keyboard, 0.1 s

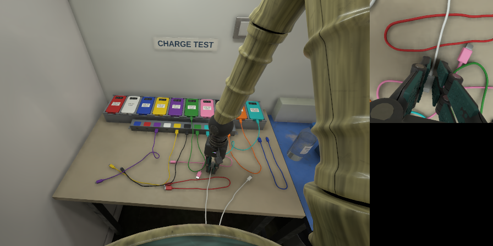R 116 673 415, -4 99 -10, -95 0 31, 14. Base. Camera 1496, 0 70 71, 100 0 0

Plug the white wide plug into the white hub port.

> r5 w1 x14
